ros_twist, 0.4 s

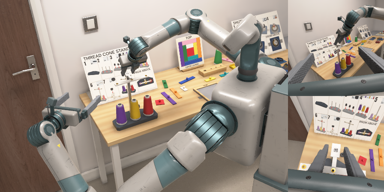R 711 -74 280, 58 -27 -77, -42 -91 0, 44. L 557 340 394, 36 -93 -9, -93 -37 3, 128. Base. Camera -315 947 1019, 57 -63 -52, -76 -64 -6

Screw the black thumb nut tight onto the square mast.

right_twist: {linear: {x: -0.024, y: -0.016, z: 0.053}, angular: {x: 0.00, y: 0.00, z: 0.36}}
right_gripper: {position: 0.041}
left_twist: {linear: {x: 0.000, y: 0.000, z: 0.000}, angular: {x: 0.00, y: 0.00, z: 0.00}}
left_gripper: {position: 0.128}
cmd_vel: {linear: {x: 0.000, y: 0.000}, angular: {z: 0.000}}
